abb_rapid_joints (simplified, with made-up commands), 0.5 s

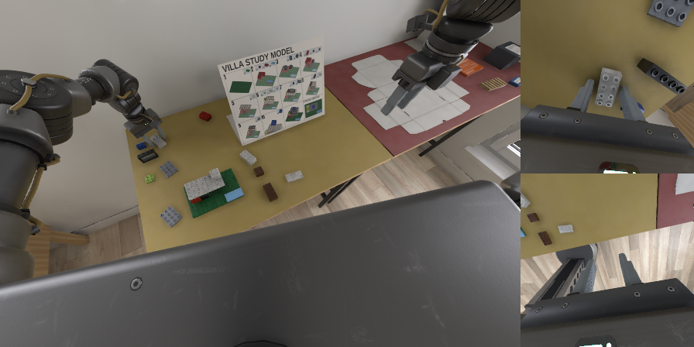R joints 147 59 -130 128 -82 28 -43, 383 -407 314, 0 1 -100, 24 -97 -1, 42. L joints 86 15 -129 41 -59 27 -19, 669 312 21, 0 -1 -100, -60 80 0, 48. Torso joints 750. Camera 113 -13 626, 45 -10 -89, -21 -98 0
T_ROB_R: MoveAbsJ [147.0,59.0,-130.5,128.3,-82.2,27.7,-42.8], v10, fine, tool0;
T_ROB_R: g_MoveTo 41.6;
T_ROB_L: MoveAbsJ [86.5,14.6,-128.9,40.8,-58.9,26.8,-18.6], v10, fine, tool0;
T_ROB_L: g_MoveTo 47.7;
Set_torso [749.7];

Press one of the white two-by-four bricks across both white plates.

T_ROB_R: MoveAbsJ [147.0,59.0,-130.5,128.2,-82.2,27.6,-42.9], v10, fine, tool0;
T_ROB_L: g_MoveTo 15.7;
